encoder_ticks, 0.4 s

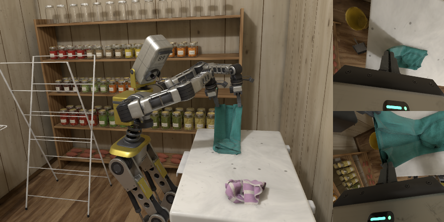R joints 108 -18 -86 66 -84 76 -100, 404 236 1049, 22 32 -92, 13 -95 -29, 2. L joints 118 42 -108 81 -76 89 44, 530 256 1050, 14 2 -99, 14 -99 0, 3. Torso joints 368. Base. Camera 724 -1401 1535, -35 89 -30, 93 36 -4
3279,1848,1066,2797,1087,2908,912,2,3392,2526,819,2970,1186,3059,2552,3,368,0,0,2048

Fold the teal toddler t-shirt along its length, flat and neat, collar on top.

3273,1916,1065,2879,1086,2905,923,0,3385,2470,819,2957,1181,3065,2590,4,368,0,0,2048
